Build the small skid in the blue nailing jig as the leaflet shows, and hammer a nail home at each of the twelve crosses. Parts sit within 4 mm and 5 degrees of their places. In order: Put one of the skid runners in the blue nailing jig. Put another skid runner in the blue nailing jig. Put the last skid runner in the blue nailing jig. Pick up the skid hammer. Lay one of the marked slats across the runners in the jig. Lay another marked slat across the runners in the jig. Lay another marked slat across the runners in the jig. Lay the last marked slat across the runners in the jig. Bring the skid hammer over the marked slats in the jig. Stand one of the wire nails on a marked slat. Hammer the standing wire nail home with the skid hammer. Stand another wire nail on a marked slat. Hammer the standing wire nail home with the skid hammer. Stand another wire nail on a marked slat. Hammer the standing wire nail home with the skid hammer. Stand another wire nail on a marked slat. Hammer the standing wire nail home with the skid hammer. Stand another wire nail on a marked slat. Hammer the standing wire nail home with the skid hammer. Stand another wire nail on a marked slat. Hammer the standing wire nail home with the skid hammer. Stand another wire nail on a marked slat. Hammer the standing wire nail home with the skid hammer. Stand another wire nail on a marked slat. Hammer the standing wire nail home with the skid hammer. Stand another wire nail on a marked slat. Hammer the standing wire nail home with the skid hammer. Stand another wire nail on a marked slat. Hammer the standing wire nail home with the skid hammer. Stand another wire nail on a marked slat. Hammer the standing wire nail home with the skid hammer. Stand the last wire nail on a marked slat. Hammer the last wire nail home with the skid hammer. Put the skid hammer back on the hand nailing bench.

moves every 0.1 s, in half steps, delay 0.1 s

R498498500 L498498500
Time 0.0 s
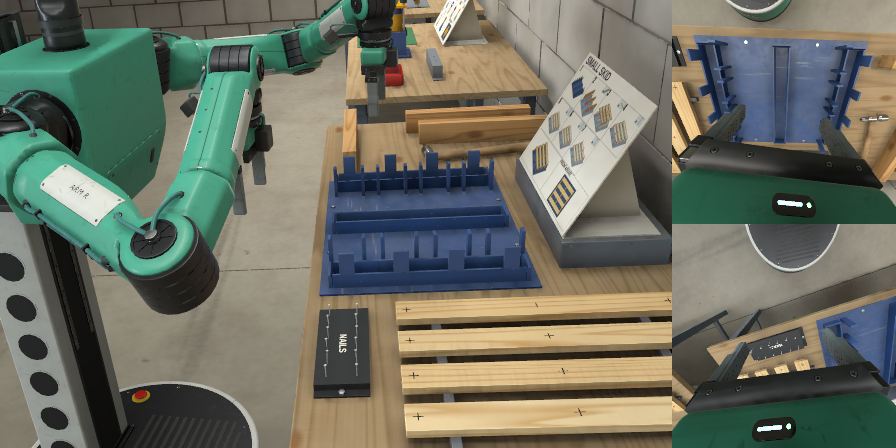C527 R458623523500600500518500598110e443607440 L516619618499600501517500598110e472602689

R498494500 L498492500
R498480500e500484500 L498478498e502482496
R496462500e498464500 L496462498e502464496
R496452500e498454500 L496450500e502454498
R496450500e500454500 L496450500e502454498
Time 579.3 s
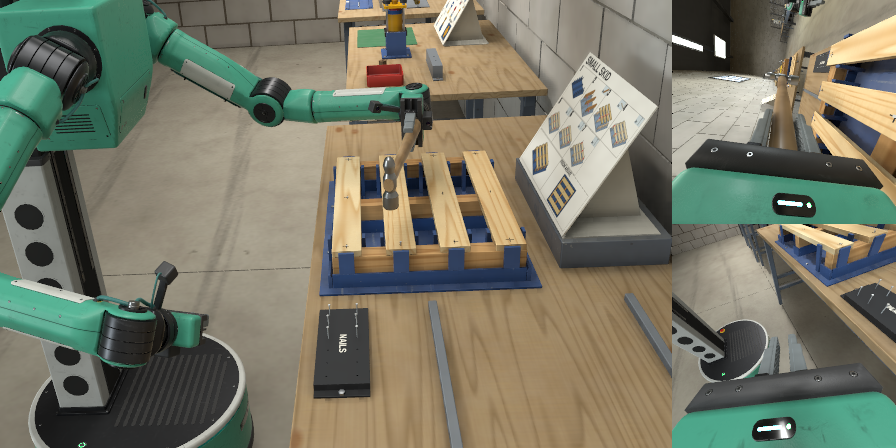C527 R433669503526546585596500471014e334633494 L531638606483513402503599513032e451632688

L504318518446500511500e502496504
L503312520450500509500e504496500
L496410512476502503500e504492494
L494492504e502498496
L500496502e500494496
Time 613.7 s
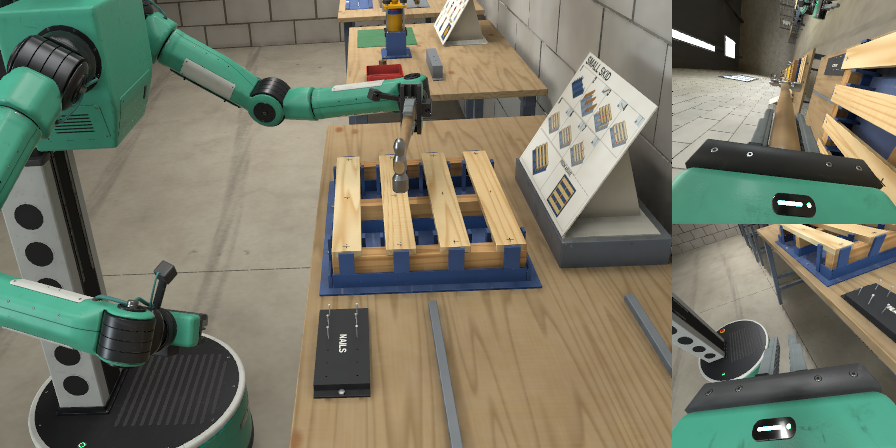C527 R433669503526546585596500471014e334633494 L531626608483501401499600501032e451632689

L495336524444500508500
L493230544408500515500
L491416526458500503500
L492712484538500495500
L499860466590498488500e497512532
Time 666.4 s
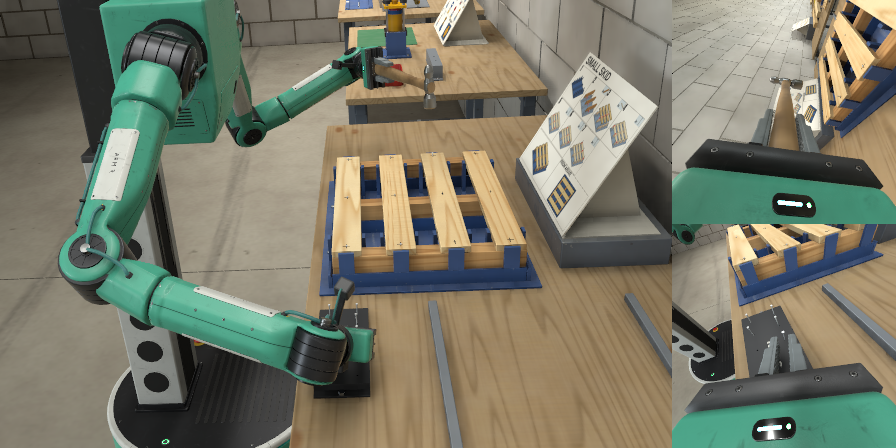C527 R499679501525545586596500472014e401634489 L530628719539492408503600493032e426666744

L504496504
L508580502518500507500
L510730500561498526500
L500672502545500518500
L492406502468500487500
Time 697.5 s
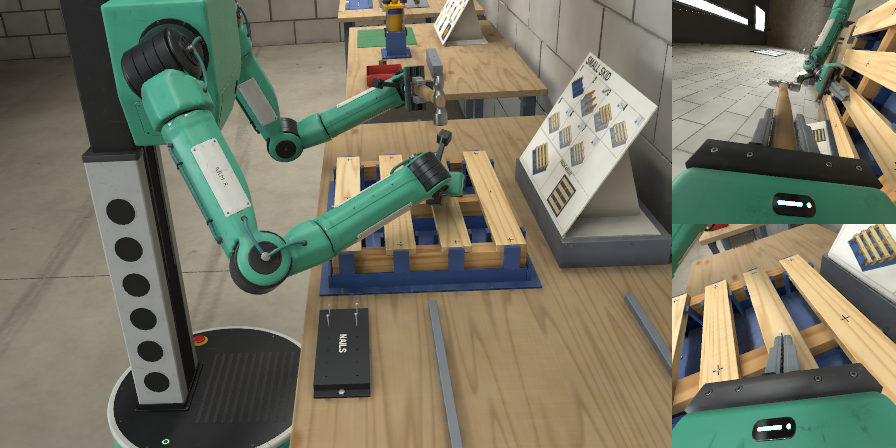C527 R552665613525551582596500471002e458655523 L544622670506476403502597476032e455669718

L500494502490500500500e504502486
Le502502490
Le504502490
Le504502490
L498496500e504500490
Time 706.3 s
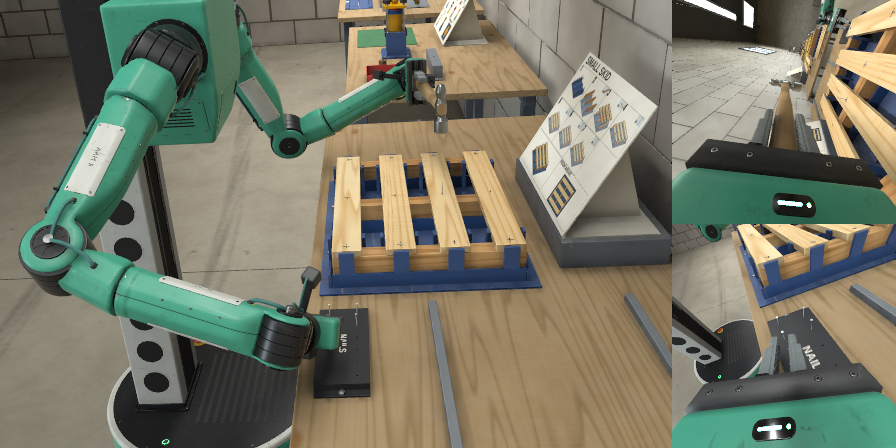C527 R487679510525545585596500471014e386630490 L546624665506490401499599490032e458668721

L496492500
L498490504492500498500
L504572502518500501500e496498514
L510726496566500504500e480494547
L502672500548500504500e483496535
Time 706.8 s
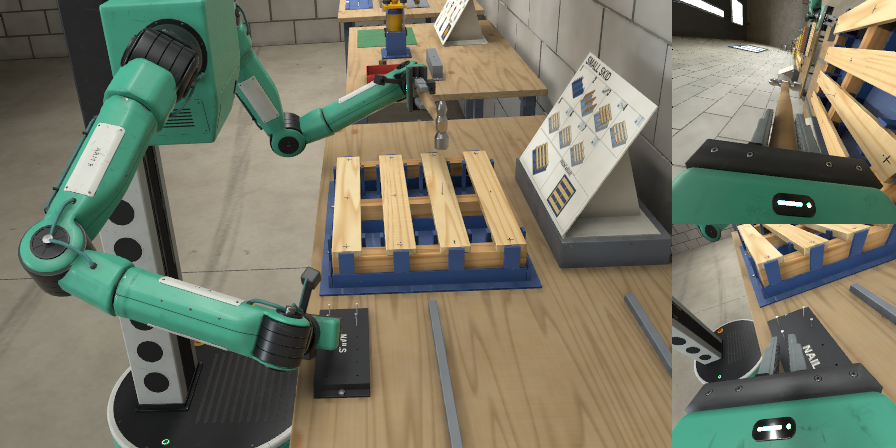C527 R487679510526545585596500471014e386630490 L547637665506504400498600504032e457667723

L492410506466500499500e507506472
L494376502474500499500e521498483
L500592498540500501500e503488532
L500644502552500504500e489494534
L492408510478500499500e513502482
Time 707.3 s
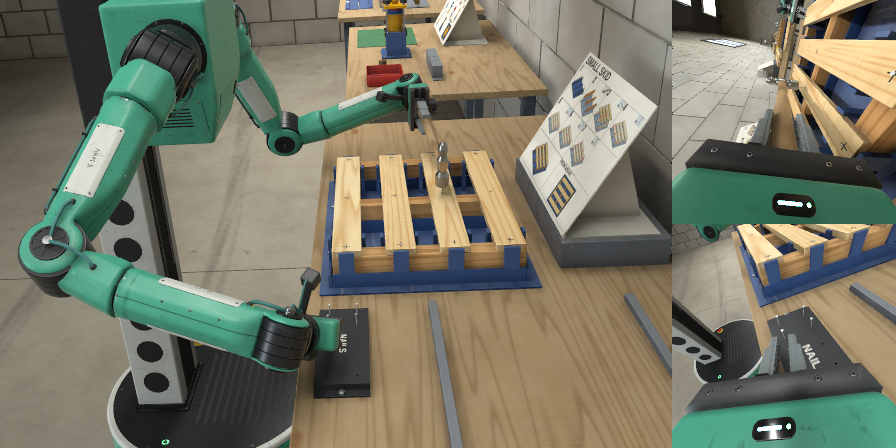C527 R486679509526545585596500471014e387630490 L547651664506516401498599516041e455667726

L494376504470500499500
L500594498538500501500
L500638502544500502500
L494408510470502499500
L494378504466502499500
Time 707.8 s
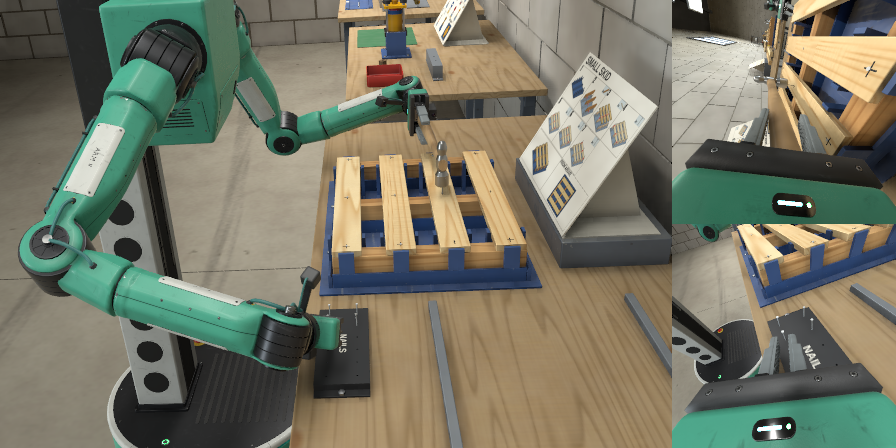C527 R487679510526545585596500471014e386630490 L547649665506514401498599513037e455667727

L500596498538500501500
L500638502542500503500
L494408510468500499500e507506472
L490292506438500498500e524506447
L490362504464502497500e521500469
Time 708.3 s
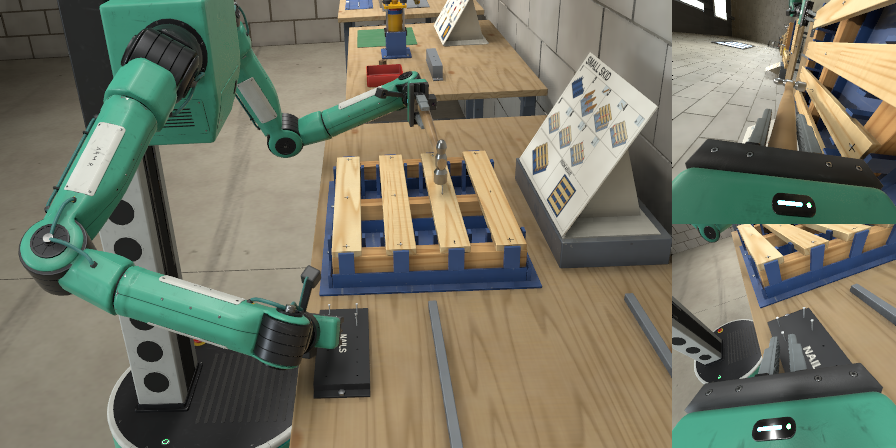C527 R487679510525545585596500471014e386630490 L547635665506500400498600499036e455668724

hold
L498494506496500500500
hold
L498492502492500498500
L496494500490500498500
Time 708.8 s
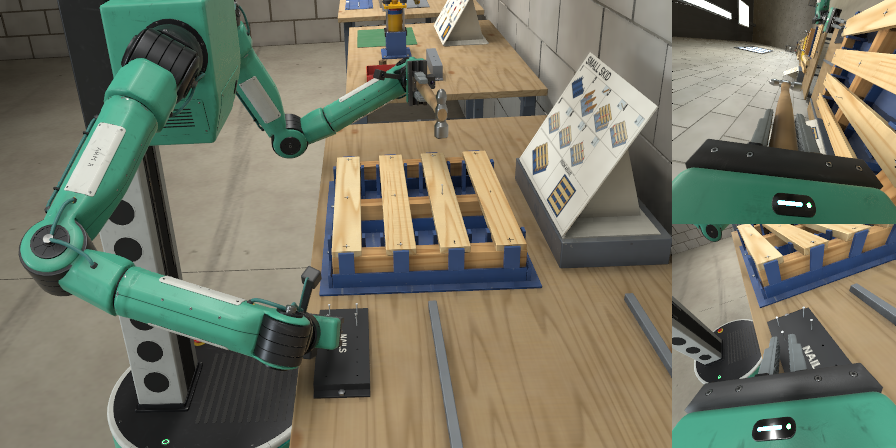C527 R487679510525545585596500471014e386630490 L546625666506493400498600492032e458667721

hold
L498496502492500498500
hold
L498494502492500500500
L496494502492500500500
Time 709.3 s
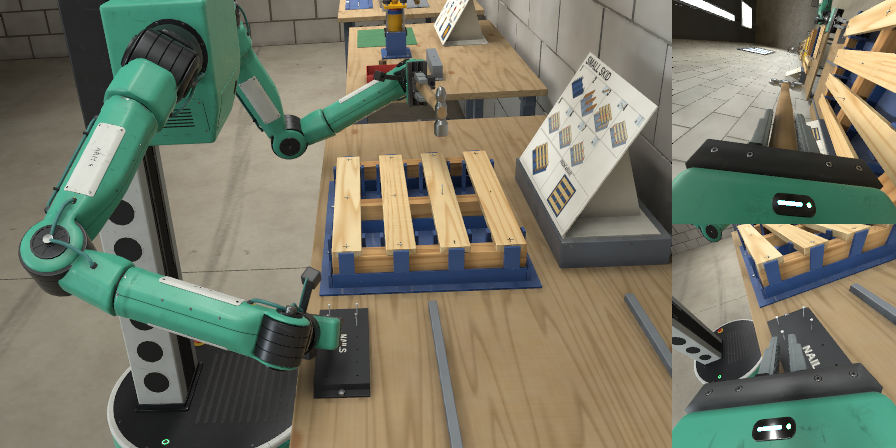C527 R487679510525545585596500471014e386630490 L546625666506490401499600490032e458668720

L496492504
L500576502520500501500
L506726498566498504500
L502672502548500502500
L494408506466500497500
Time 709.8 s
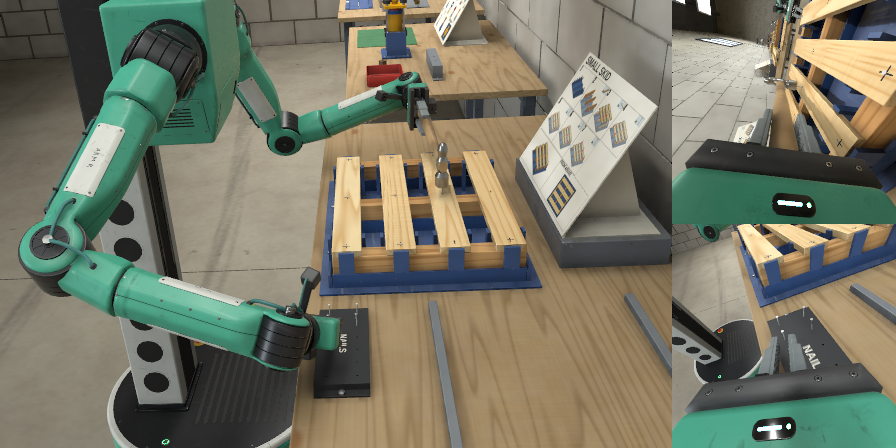C527 R487679510526545585596500471014e386630490 L547652665506518402498598517043e455667726

L496372502464500499500
L500594500536500503500
L500638502542500503500
L494406510468500497500e513502480
L496372504466500499500e519500477
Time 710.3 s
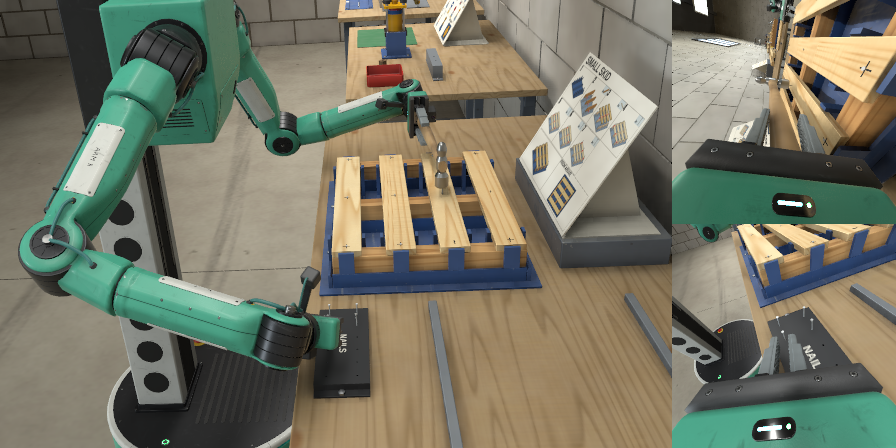C527 R487679510526545585596500471014e387630490 L547650665506511401498599511035e454667726

L500590498536500503500e501490526
L500638502544500502500e489494530
L494404510470500497500e513502480
L494374504468500499500e519500477
L500594498538500501500e501490528
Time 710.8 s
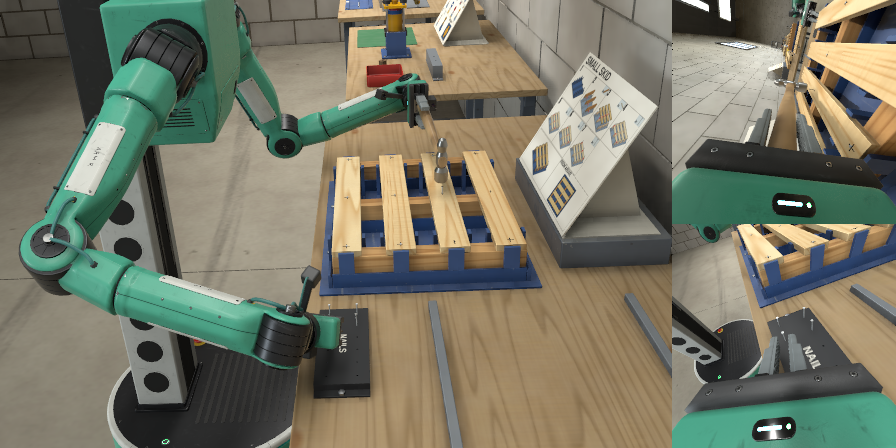C527 R487679510525545585596500471014e386630490 L547637666506499400499600499033e455668724

L500640500544500502500e489494530
L494404508470500499500e513502480
L492290508442500498500e531502457
L490360506464500497500e525498475
L492462504486500498500e508500488
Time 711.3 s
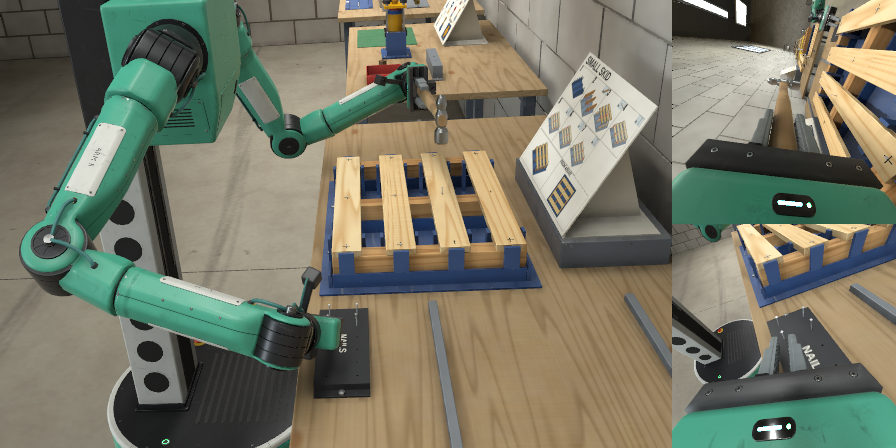C527 R487679510525545585596500471014e387630490 L546626666506491401499600491032e457668722

Le504500496
Le504498494
Le504500492
Le504502492
L498496500e504502490
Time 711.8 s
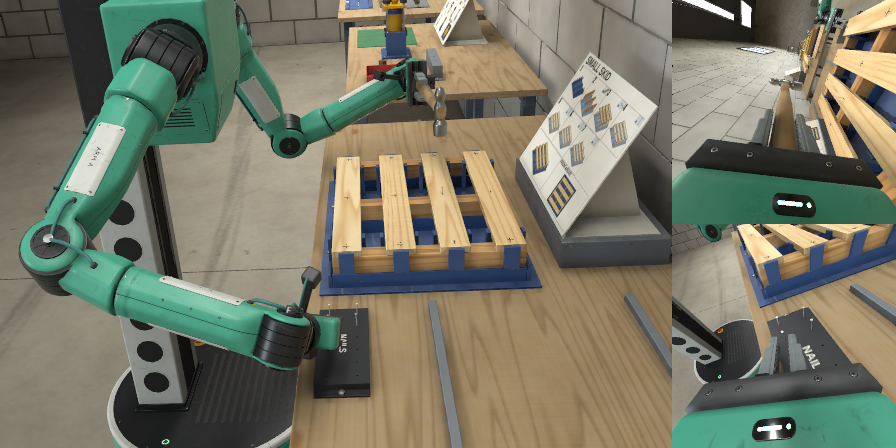C527 R487679510525545585596500471014e386630490 L546625666506491401499600491032e458667721

L500496498494500500500e508502490
L506580494522500501500e496498512
L508728490568498504500e479494543
L502670498548500502500e483496531
L492404506464500499500e511506474
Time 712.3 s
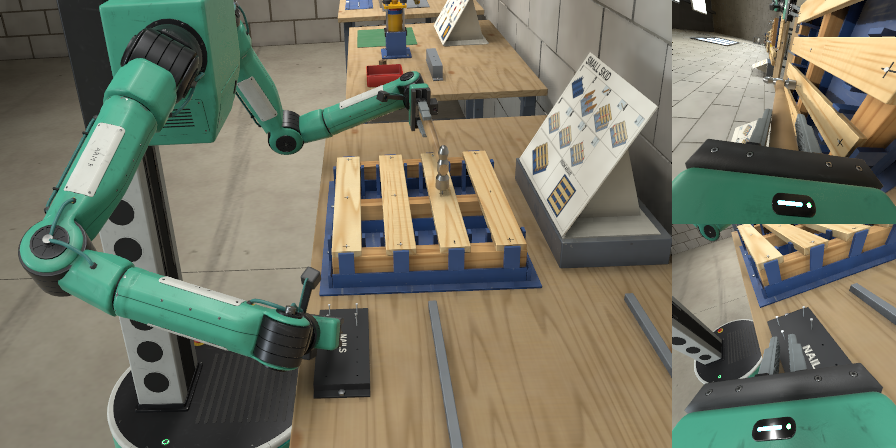C527 R487679510526545585596500471014e386630490 L547653664506520402498598520043e456667726

L494372504464500499500e517502475
L498594498536500501500e499492526
L498638500542500503500e489494528
L494404510470500499500e513502480
L494374504468500499500e519500479
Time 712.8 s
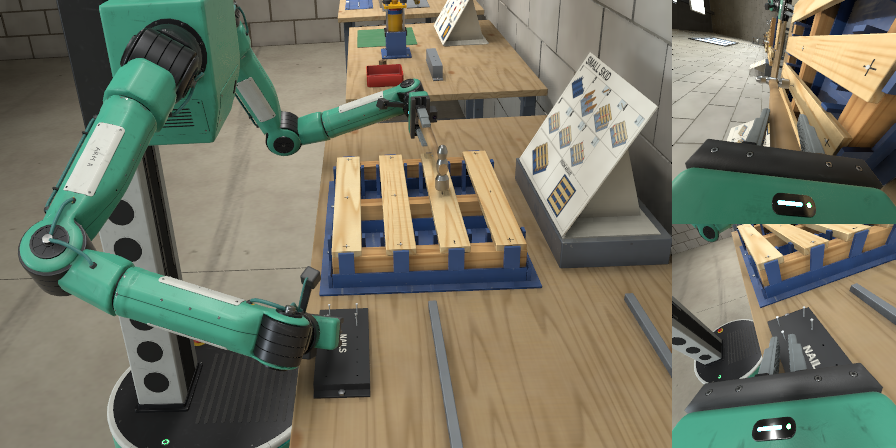C527 R487679510526545585596500471014e387630490 L547650664506513401498599513035e455667726

L500592496538500501500e501492526
L498638500544500502500e491494528
L494402512470500499500e513500482
L494374506466500499500e519500479
L500594496538500501500e501492526
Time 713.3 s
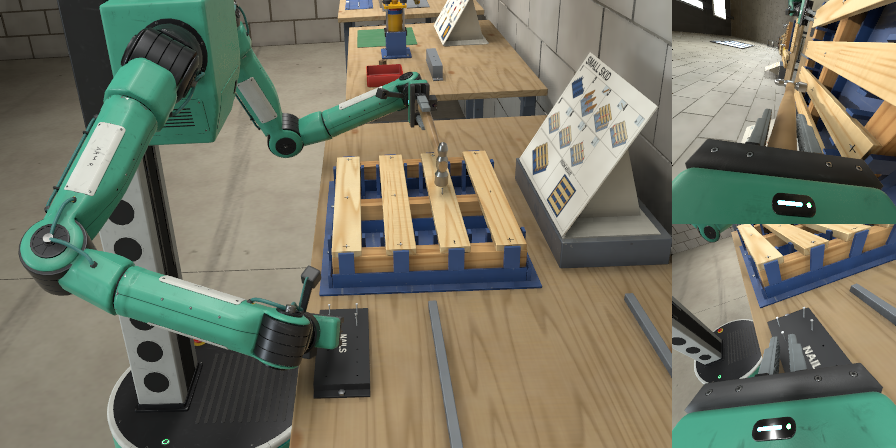C527 R487679510525545585596500471014e386630490 L547637665506502400498600502034e456668724

L498638498544500502500e489496526
L494402510468500499500e513500480
L492290510438500498500e531500457
L490362508464502497500e525496475
L492458506e510500490
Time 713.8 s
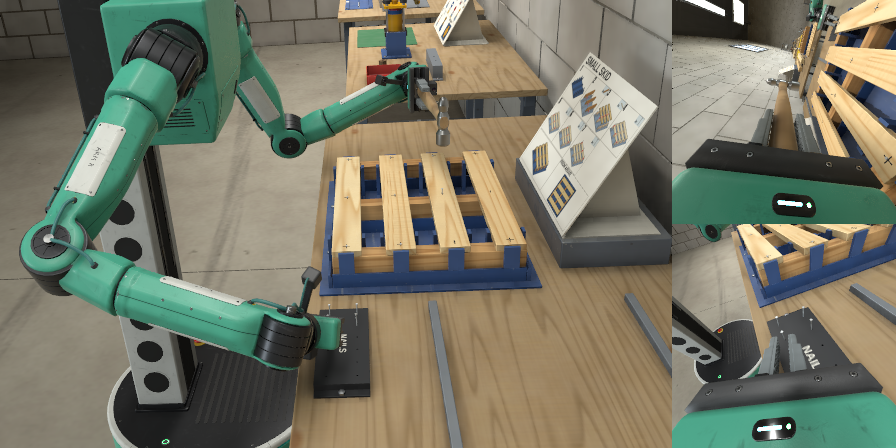C527 R487679510525545585596500471014e387630490 L547626665506493400499600493032e458667722

L498494506496500498500e504500496
Le504500494
Le502500492
L496496500e500502492
Le500502490
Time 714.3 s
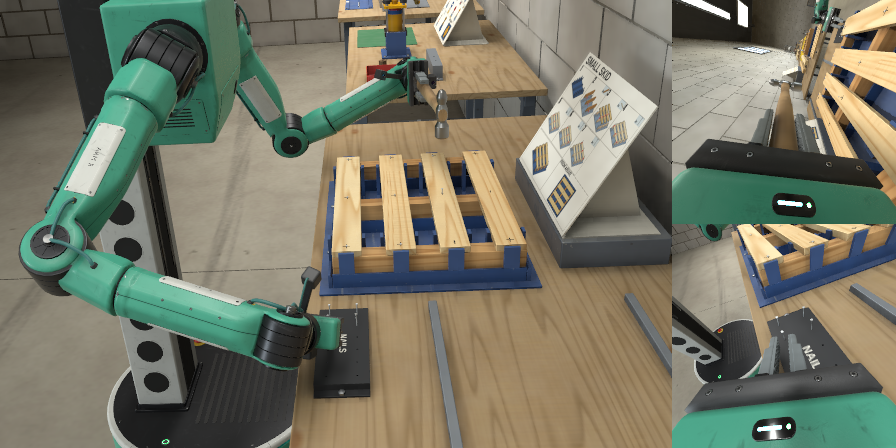C527 R487679510525545585596500471014e386630490 L547625665505493400499600493032e459667721

L496496502e500504490
L494496500494500496500e498504490
L496580494520498497500e486502510
L504728488568498502500e475498541
L502668496548500504500e485498531
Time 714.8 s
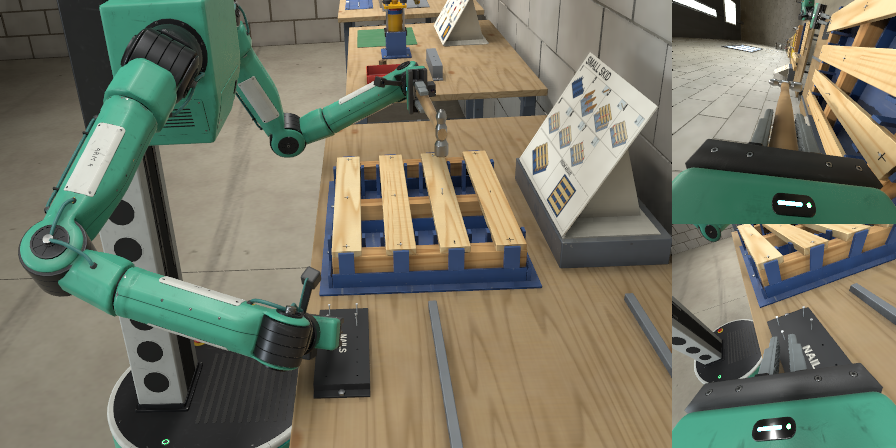C527 R487679510526545585596500471014e386630490 L546639664506508401500600508032e457667723

L494404508466500499500e511504474
L494372506464500499500e517500477
L502592498536500501500e501492524
L502636498542500503500e491496524
L494402510468500499500e513502480
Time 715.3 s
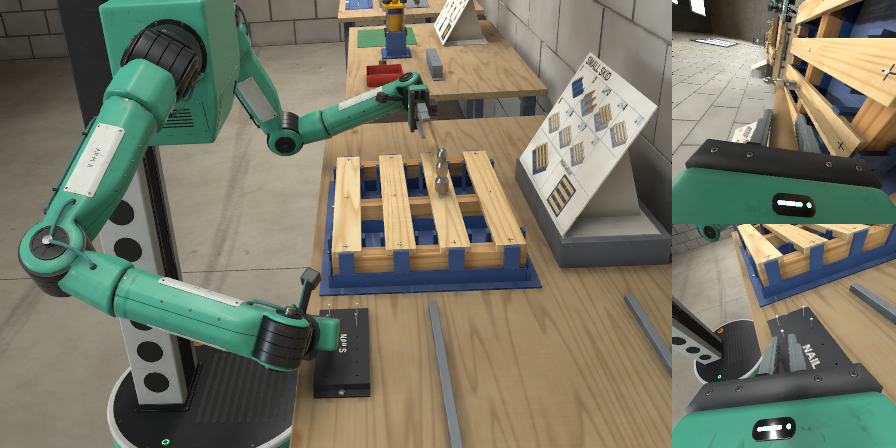C527 R486679510526545585596500471014e387630490 L547653663506521402499598520043e456667725

L494372508466500499500e517500479
L500592498538500501500e501490526
L500634498542500503500e491494528
L494404510470500499500e513502482
L492290512440500496500e531502457
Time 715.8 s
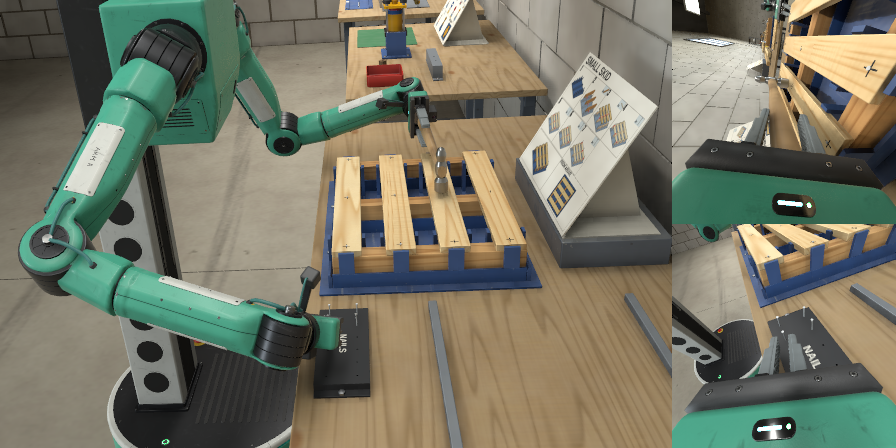C527 R487679510526545585596500471014e387630490 L547650663506515401499599515036e455667726

L492358510464500495500e525496475
Le510498490
L496494504496500500500
hold
L498494502
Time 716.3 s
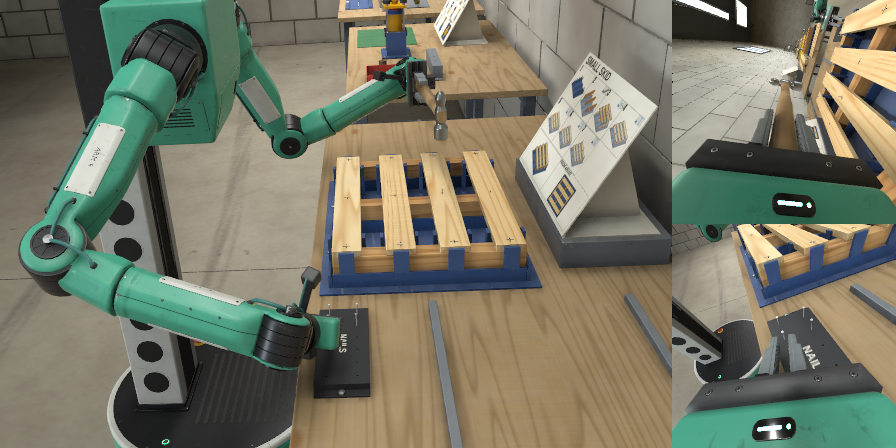C527 R487679510525545585596500471014e386630490 L546626665506494400500600494032e458667721

L500492504
L504578500518500501500e492498514
L508728494566500504500e477496543
L502670498548500502500e483498529
L494404508466500499500e509504474
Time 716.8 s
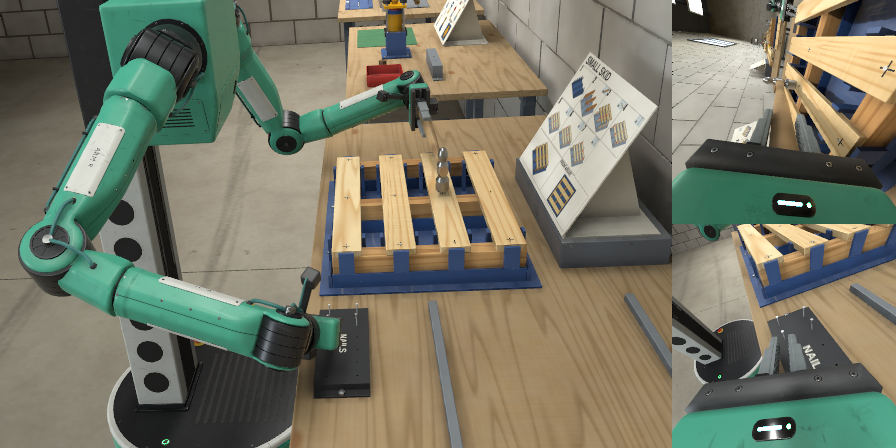C527 R487679510526545585596500471014e386630490 L547653664505521402499598521043e456667726

L494372506464500499500e517500477
L500594496542500501500e499494524
L500636498548500502500
L494400512470500499500
L494372506466500499500
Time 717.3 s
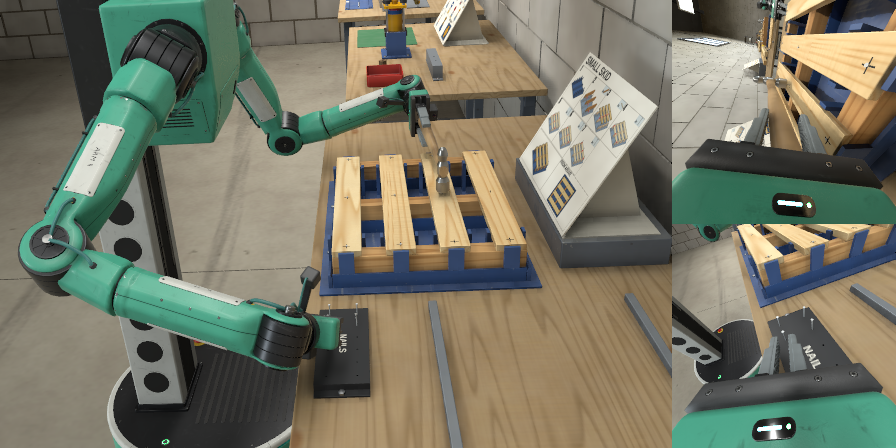C527 R487679510526545585596500471014e386630490 L547650664506518402499598518038e456667726

L500592496538500501500
L500634496544500502500
L494402510470500499500
L494372508468500499500e517500477
L500594498540500501500e497494520
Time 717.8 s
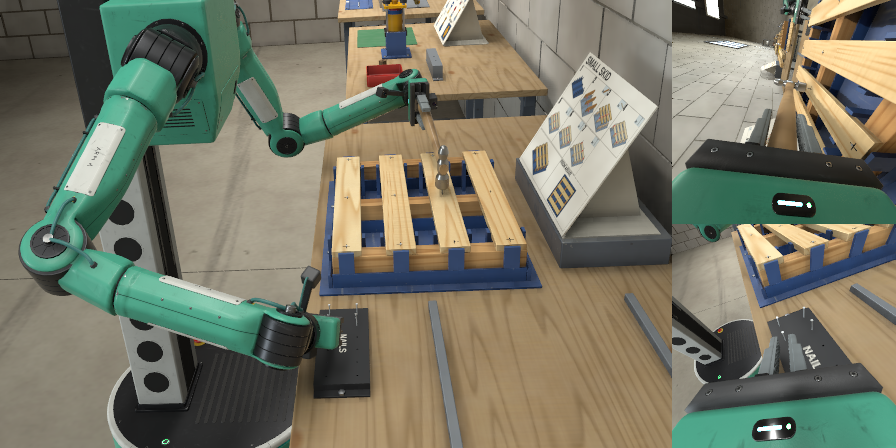C527 R487679510525545585596500471014e386630490 L547637664506506400499600506033e456667724

L500636496544500502500e487498524
L494404510470500499500e511502482
L492288514438500498500e527502459
L490360512464502497500
L492456506
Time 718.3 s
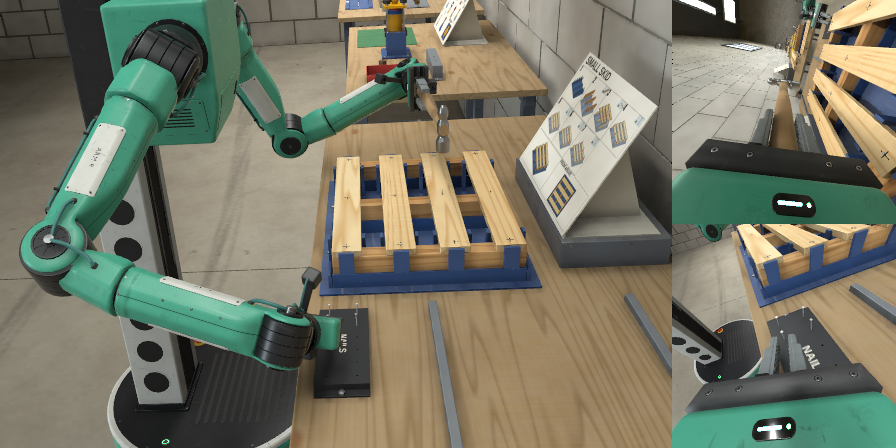C527 R487679510525545585596500471014e387630490 L547627665506497400500600497032e458667721

hold
L498492504494500498500
L498494502492500498500
L498494502490500498500
L498494502
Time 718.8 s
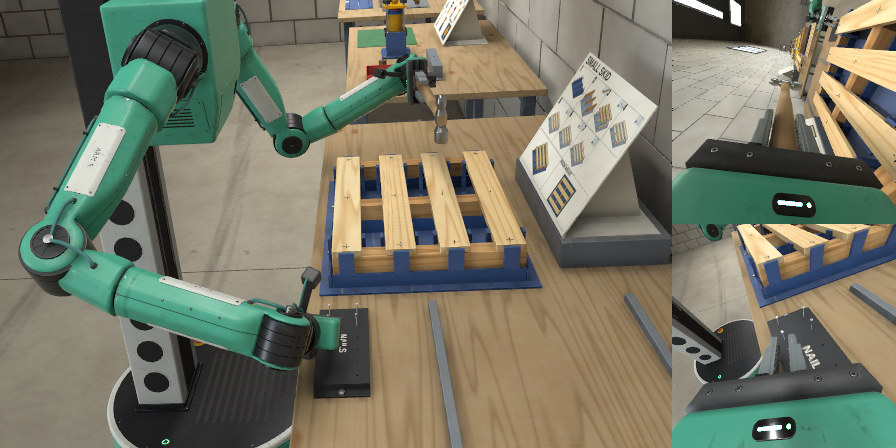C527 R487679510525545585596500471014e386630490 L546626665505497400500600497032e459667721

L498494502492500500500
L496494502492500500500
hold
L500578494518498499500
L508728486566498504500
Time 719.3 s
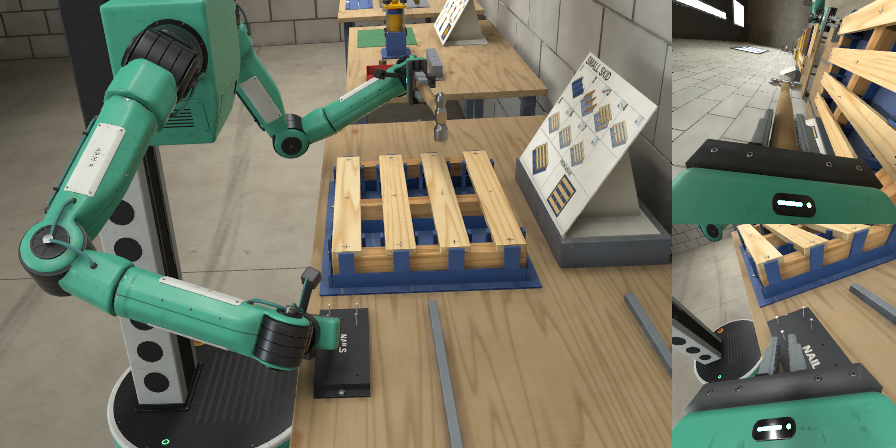C527 R487679510526545585596500471014e386630490 L546627665506497400500600497032e459667721

L502672496548500504500
L494406510466502497500
L494374506466500497500
L500592496536500501500e501492524
L500636498548500504500e491494526
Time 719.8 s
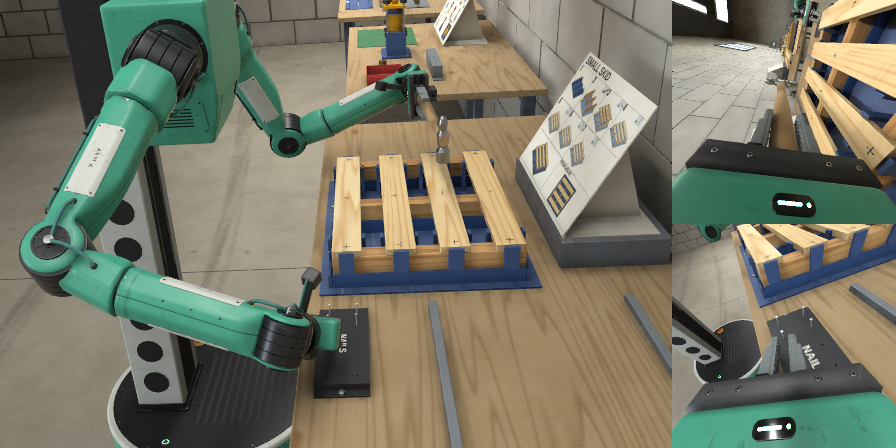C527 R487679509526545585596500471014e387630490 L547639664506509401500600509032e457667723

L494404512476500499500e513500482
L494374508470500499500
L500594496538500501500
L500634496544500502500
L494404512470500499500
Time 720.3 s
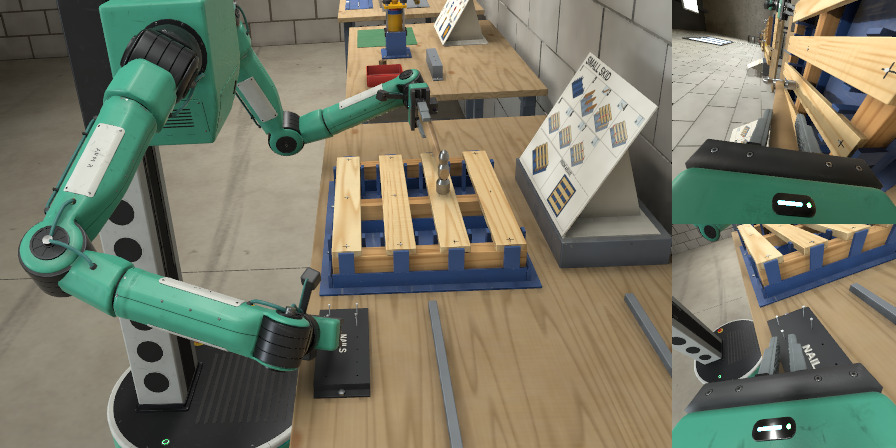C527 R486679510526545585596500471014e387630490 L547653663506524403499597524044e456667725

L494374508468500499500
L500592498538502501500e499494522
L500634496544502502500
L494404510470500499500
L493290516442500498500
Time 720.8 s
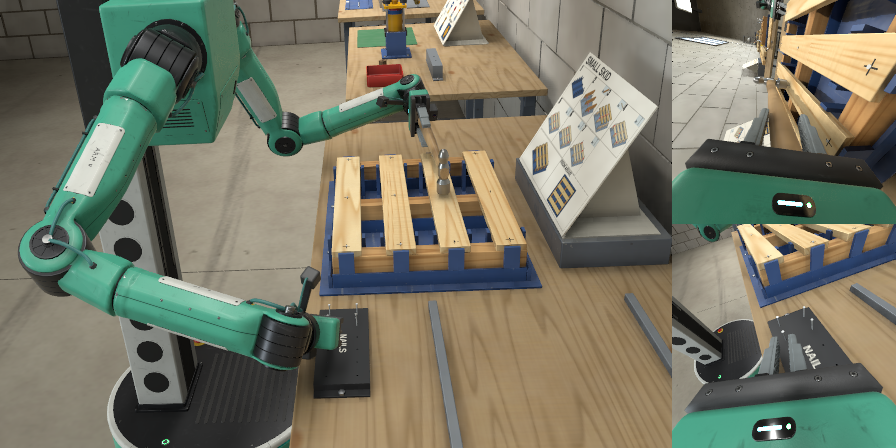C527 R487679510526545585596500471014e386630490 L547650663505519402499598519038e456667725

L490360514464502497500
L494456506
hold
hold
L496494502494500498500
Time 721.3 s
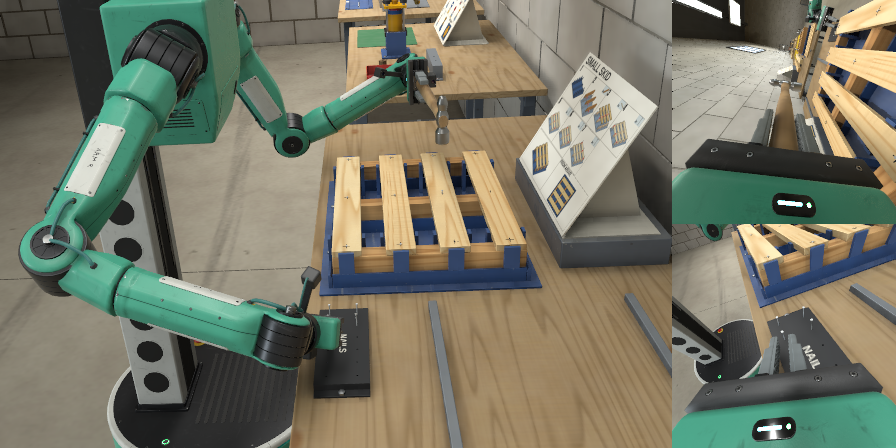C527 R487679510525545585596500471014e386630490 L546626665505498400499600498032e460667721

L496494502490500498500
L494494504
L494520502498498500500
L502650494540498501500
L506740490570500504500
